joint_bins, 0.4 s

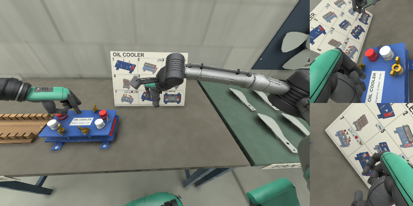R joints 93 54 -82 126 58 -78 64, 471 -108 984, 0 0 -100, 99 17 0, 21, tips 17 22 106, 17 72 107, 7 43 74, -10 40 66, -22 39 60. L joints 47 58 -27 106 100 -76 -36, 480 201 980, 1 -16 -99, -36 92 -15, 0, tips 21 -44 80, 15 -59 127, 6 -43 74, -10 -40 66, -22 -39 60. Torso joints 240. Base. Head -15 36. Camera 141 -23 1297, 70 -21 -68, -26 -97 3

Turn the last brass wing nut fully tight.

128 128 128 128 128 128 128 56 128 128 128 128 128 128 128 128 128 128 128 128 128 128 128 144 112 112 98 103 141 142 0 128 128 128 129 133 126 128 128 128 128 128 128 128 128 128 128 128 128 128 128 128
